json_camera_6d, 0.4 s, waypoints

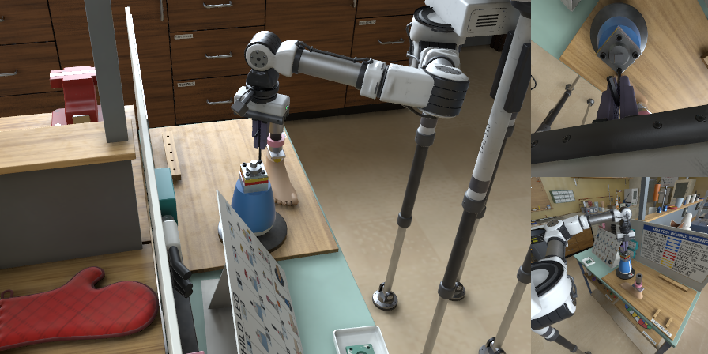R -11 -77 1394, -3 78 62, -94 -23 24, 4. Base. Camera 1865, 3 -79 -62
{"arm": {"position": [-0.011, -0.077, 1.394], "rotation": [-0.336, 0.575, -0.746, -0.941, -0.233, 0.244], "gripper": 0.004}, "base": [0.000, 0.000, 0.000]}

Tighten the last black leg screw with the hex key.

{"arm": {"position": [-0.012, -0.076, 1.396], "rotation": [-0.963, 0.144, -0.229, -0.269, -0.607, 0.748], "gripper": 0.000}, "base": [0.000, 0.000, 0.000]}
